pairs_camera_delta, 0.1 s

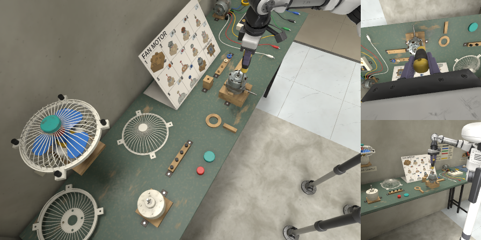R 240 -221 847, 6 50 87, -42 80 -43, 31. Base. Camera 913, -6 -50 -87

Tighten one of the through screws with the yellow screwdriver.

position x=+0 y=+3 z=+4 rotation rx=-0.8 ry=-10.2 rz=-17.2 grip=-10 | base forward=+0 left=+0 turn_left=+0.0
